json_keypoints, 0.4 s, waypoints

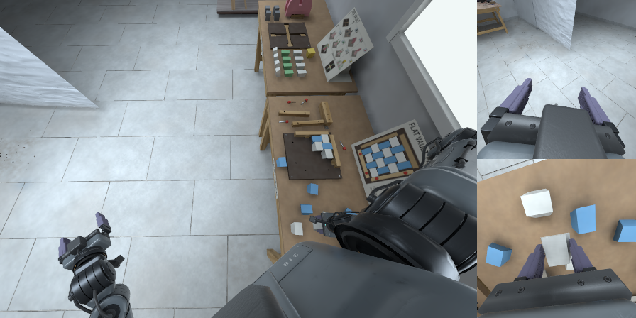R -41 -341 92, 0 0 -100, 78 -63 0, 49. L 484 392 356, 86 25 -44, 20 -97 -17, 94. Base. Head -36 69. Camera 205 -33 926, 29 -21 -93, -59 -81 0
{"right": {"points": [-40.2, -341.0, 212.2, -67.5, -319.4, 92.3, -13.6, -362.7, 92.1]}, "left": {"points": [380.6, 361.1, 408.1, 495.4, 336.6, 345.9, 473.0, 446.6, 365.6]}, "base": [0.0, 0.0, 0.000], "head": [-0.632, 1.200]}

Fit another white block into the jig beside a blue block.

{"right": {"points": [39.1, -405.9, 218.3, 23.2, -381.7, 98.3, 55.1, -430.5, 98.4]}, "left": {"points": [381.0, 361.0, 408.3, 495.8, 336.5, 346.1, 473.4, 446.6, 365.9]}, "base": [0.0, 0.1, 0.000]}
